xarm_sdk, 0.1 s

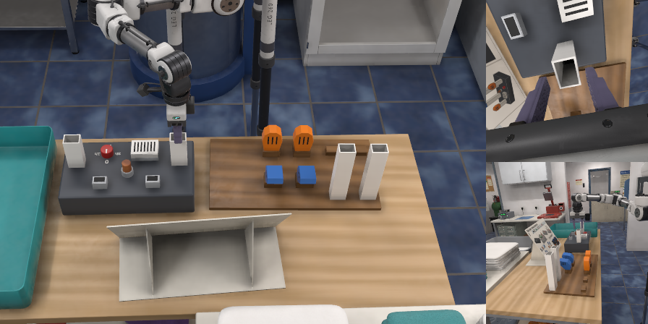R 683 -138 208, 1 -1 -100, -100 0 -1, 48. Base. Camera 1937 -79 1541, -65 6 -76, 6 100 3
arm.set_servo_cartesian([683.2, -138.3, 207.6, -179.6, -0.3, -90.2])
arm.set_gripper_position(372)
base.move(0.0, 0.0, 0.0)

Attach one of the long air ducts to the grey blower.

arm.set_servo_cartesian([684.8, -128.1, 227.6, -179.7, -0.3, -90.2])
arm.set_gripper_position(419)
